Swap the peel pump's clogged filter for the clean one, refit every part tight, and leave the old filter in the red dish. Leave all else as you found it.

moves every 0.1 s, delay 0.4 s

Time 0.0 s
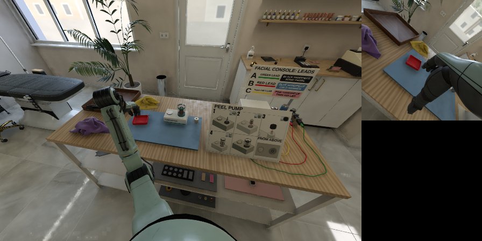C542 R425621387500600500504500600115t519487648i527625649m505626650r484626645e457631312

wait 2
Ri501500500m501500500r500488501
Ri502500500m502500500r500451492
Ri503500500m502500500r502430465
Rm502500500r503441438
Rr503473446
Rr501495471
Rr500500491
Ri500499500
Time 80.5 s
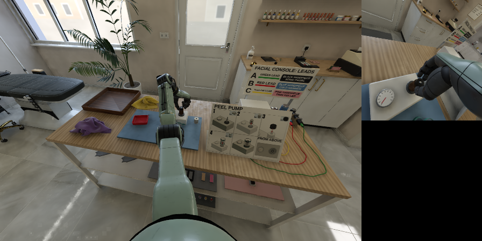C542 R498636443500600501588500547028t520533648i531580650m508580650r486548579e485597341

Rt500501500i500499500m500499500
Rt501508498i499499499m500498498r500500499
R499500500500495500500t501514497i499497499m500496498r500500497
R499500500500486500500t501517496i499494498m500494497r500500496
R500499500500479500500i499493498
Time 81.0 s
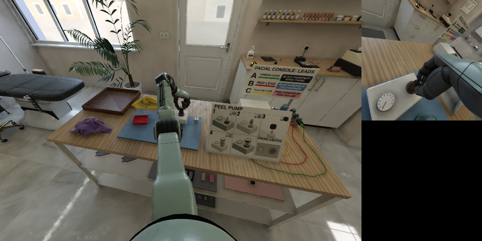C542 R498636443500600500590500543022t519532649i531574650m508573651r486548579e485593342

R501500500500477500500i499492497m500492497r500500497
R501500500500476501500r500500497
R500500500500471501500r500501497
R500500500500465500500r500501497
R500500500500462501500
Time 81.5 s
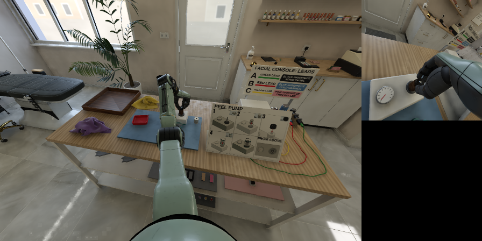C542 R498636443500600500578500563019t520536648i531575650m508574650r486548575e487602339

R500500500500461501500r500501497
R500500500501461501500
R500500500500461501500
R500500500500462501500r500501498
R500500500500465501500
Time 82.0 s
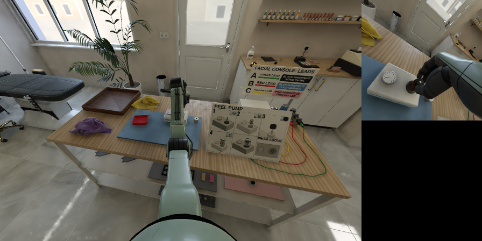C542 R498636443501600499526500596019t520536648i531574649m508573650r486549571e495614335

R500499499500470501500
R500500499499473502500
R500500499499475501500
R500499499500480501500t501508498i499496499m500497499
R500499499500488501500t500499500i500499500m500499500
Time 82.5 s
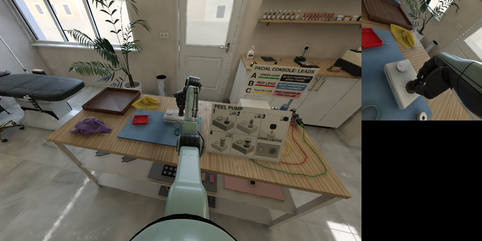C542 R498636443501600501458500591019t520536648i531574649m508573650r486551568e507610337

Ri500501500m500501500
R500500499499501500500t500499500
R500500499499509500500i500501500m500501500
R500500499500517500500t500499500i500501500m500501500
R500500500500522500500t500496500i500504500m500503500
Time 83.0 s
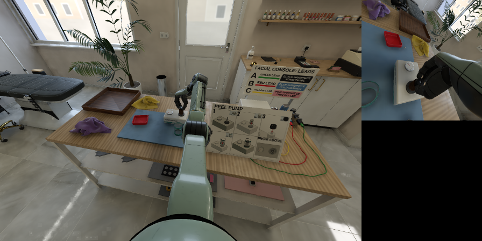C542 R498636443500600501429500570021t520534649i531575650m508574650r486551567e512596341

R500500500500523500500m500503499
R500500500500526500500t500498500i500502500m500503499r500500501
R499501500500532500500m500503500r500498506
R499501500500536499500t500501500r500497508
R499500500500537499500i499500500r500498508
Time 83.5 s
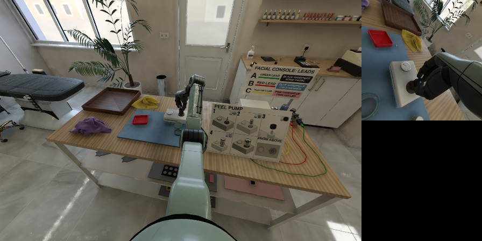C542 R498635443500600500450500587027t519532649i531579650m508577650r486551567e510604339

R499500500500538499500i499501500r500500506
R500500500499539499500
R499499500499539499500r500500502
R499499501500538499500r500500501
R499500500500533498500r500500501
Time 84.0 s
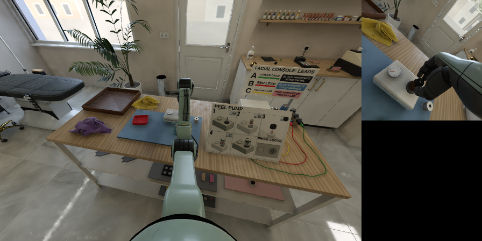C542 R498636443499600500519500598030t519531649i531580650m508581650r486548577e498615334

R500499500499527498500
R500499500499523499500
R500499500500522500500
R499500500500518499500t500503500i500497500m500496500
R500500500500511499500t500505500i500495500m500495500
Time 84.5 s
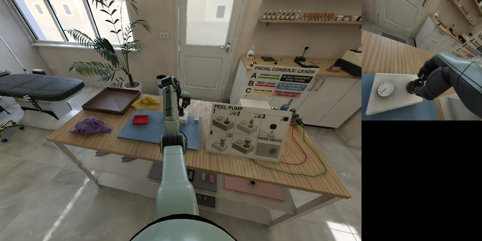C542 R498636443499600500572500570030t520531649i530581650m508581650r486548579e490608337

R500500500500505500500m500495500
Rt500499500i500495500m500495500
Rt500499500i500495500m500495500
R500500500i500498500m500499500
Rt501508498i500499499m500498498r500500499
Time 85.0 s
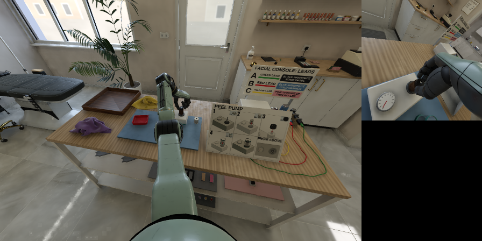C542 R498636443500600500590500544024t519534649i530577650m508577650r486548580e485594341

R499500500500495500500t501514497i499497499m500496498r500500496
R500500500500486500500t502518496i499494498m499493497
R500499500500479500500t501515496i499493498r500500496
R501499500500477500500t501515496i499492498m500492497r500500497
R501500500500476500500m500492497r500500497
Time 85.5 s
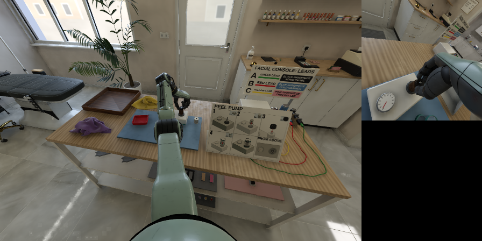C542 R498636443500600500590500544021t519534649i531575650m508574650r486549579e485593342

R501500500500471500500t500515496r500501497
R501500500500465500500
R501500500500463501500r500501497
R501500500500461501500
R501500500500461501500m500493497r500501497
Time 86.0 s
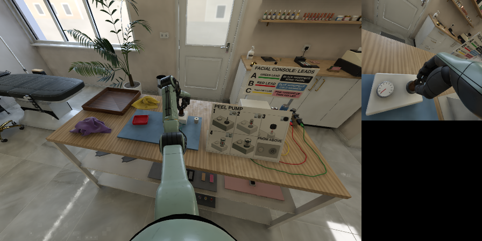C542 R498636443500600500564500576019t520536649i531574650m508574650r486549573e489608337

R501500500500462501500
R501500500500462501500
R501500500500464501500r500501499
R501499500500469501500
R500500500499473501500
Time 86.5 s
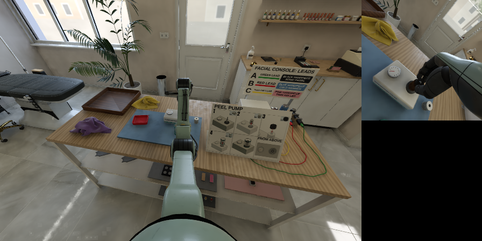C542 R498636443501600500498500600019t520536649i531574650m508574650r486550569e500615334

R500500500499474501500t499514496
R501499499500480501500t500507498i499497499m500497499
R501499499500489501500t501500500i500501500m500500501
Rt500499500m500501500
R500500500499502501500
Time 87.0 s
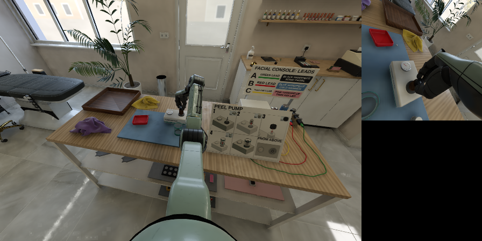C542 R498636443501600500437501578019t520536649i531574650m508574650r486551567e511600340

R500500500500510501500t499499500i500500499m500501499
R500500500500518500500t499498500i500501500m500501500
R500501499500523499500t500495500i500504500m500504500
R499500500500524500500t500496500i500505500
R499500500500527500500t500499500m500504500r500498504
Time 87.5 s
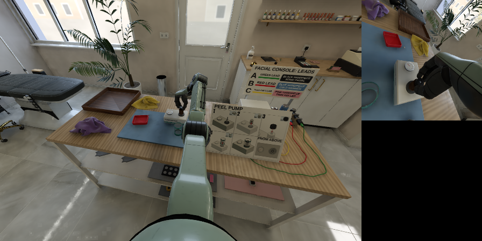C542 R498635443500600500432500573023t521534649i531576650m508576650r486551567e512596341

R500500500499532499500i500501500r500497507
R500501500499536499500t499502500r500497508
R499500500500538499500t499501500r500499507
R499500500500538499500r500500505
R499500500500538499500
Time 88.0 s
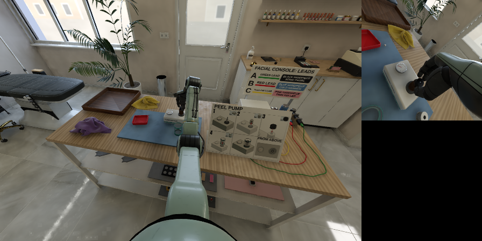C542 R498635443499600500472500596031t520530649i531581650m508580650r486550570e507610336

R499500500500539499500r500500502
R499500500499538499500
R499500500499531499500
R500499500500525499500
R501500500500523499500
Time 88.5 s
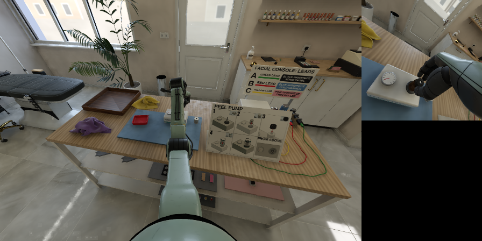C542 R498636443499600500543500590030t519531649i531581650m508581650r486548579e495614335

R500499500499522499500t500501500i500499500m500499500
R499499500499516499500t500505500i500495500m500495500
R499499500500509499500t500505500i500494500m500494500
R500500499500504500500t500501500i500494500m500494500
Ri500494500m500494500
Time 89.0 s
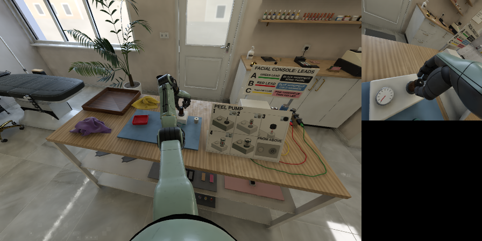C542 R498636443499600500584500555030t519531649i531581650m508581650r486548580e487602339

Rt500503499i499498499m500498499
Rt501510497i499497498m500498498r500500498
Rt501517496i499495498m500496497r500500496
R500500500500493500500t501518495i499493498m500494497
R501500500500484500500t501516496r500500496
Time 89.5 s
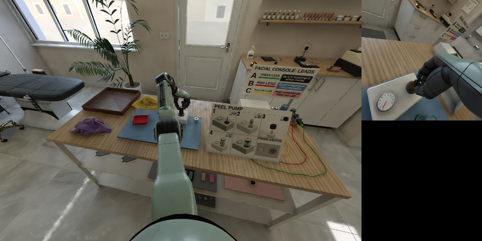C542 R498635443500600500590500544022t519533649i531574651m508574651r486548580e485594342

R501499500500479500500r500500497
R501499501500478500500r500500497
R501500501500475500500r500501497
R500500500501469500500
R500500500501464501500m499494498r500501497
